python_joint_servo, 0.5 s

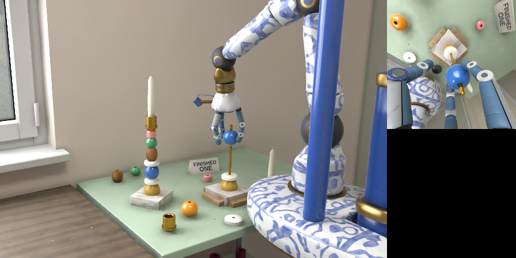R joints -23 2 -5 126 -10 53 99, 378 66 217, 4 -13 -99, 24 -96 14, 60, tips 0 -47 146, 30 14 154, -31 15 154. Torso joints 540. Base. Camera -719 966 613, 79 -55 -26, -57 -82 1
arm.servo_j([-0.395, 0.028, -0.087, 2.202, -0.169, 0.923, 1.735])
arm.gripper.move(0.060)
arm.move_thumb(0.000, -0.047, 0.146)
arm.move_index(0.030, 0.014, 0.154)
arm.move_middle(-0.031, 0.015, 0.154)
torso.move(0.540)
base.move(0.000, 0.000, 0.000)

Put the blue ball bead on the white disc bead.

arm.servo_j([-0.533, 0.229, -0.027, 2.274, -0.539, 0.812, 2.241])
arm.gripper.move(0.045)
arm.move_index(0.015, 0.012, 0.151)
arm.move_middle(-0.015, 0.012, 0.151)
